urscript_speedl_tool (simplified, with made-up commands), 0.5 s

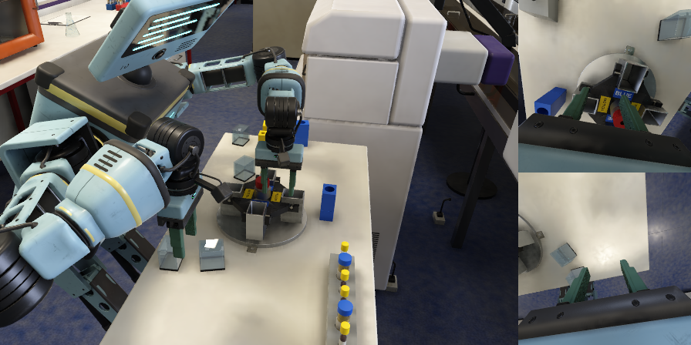R -133 531 627, 0 100 1, -19 1 -98, 55. L 55 593 901, 0 100 -1, -98 0 18, 55. Base. Camera 727, 1 52 86, 100 -1 0

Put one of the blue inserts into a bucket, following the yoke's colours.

right: speedl(in_tool([0.000, 0.000, 0.000, 0.00, 0.00, 0.00]), a=5)
right: rq_move(127)
left: speedl(in_tool([-0.137, -0.188, -0.005, 0.00, 0.00, 0.02]), a=5)
left: rq_move(143)
set_base([0.000, 0.000, 0.000])
